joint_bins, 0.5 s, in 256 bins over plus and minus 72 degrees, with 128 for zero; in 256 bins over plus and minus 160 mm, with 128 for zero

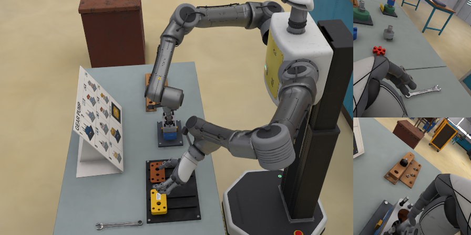R joints 105 11 -110 71 -76 97 -19, 548 20 123, 0 -6 -100, 2 -100 6, 5, tips 16 36 134, 17 67 135, 7 49 68, -11 46 60. L joints 76 83 -93 127 -153 73 4, 596 382 157, 76 -27 -59, -18 -96 21, 67, tips 12 -9 134, 26 -93 136, 6 -92 135, -11 -44 71. Torso joints 764. Base. Camera 555 1336 1279, -2 -75 -66, -100 6 -3

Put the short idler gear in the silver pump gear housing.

128 128 128 128 128 128 128 36 127 122 128 127 131 128 128 125 135 128 126 136 128 128 128 128 128 128 128 167 128 128 128 128 128 128 128 128 128 128 128 128 128 128 128 128
